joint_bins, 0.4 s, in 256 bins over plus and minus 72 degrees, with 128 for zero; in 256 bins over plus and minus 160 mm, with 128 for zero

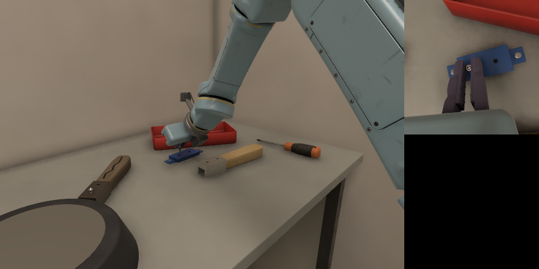R joints 15 35 -5 105 -61 -16 -119, 673 -171 46, 72 -6 -69, -9 -100 0, 8. Torso joints 430. Camera 140 272 293, 68 -67 -31, -70 -71 -1

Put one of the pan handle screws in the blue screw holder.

125 130 124 128 135 125 124 1 128
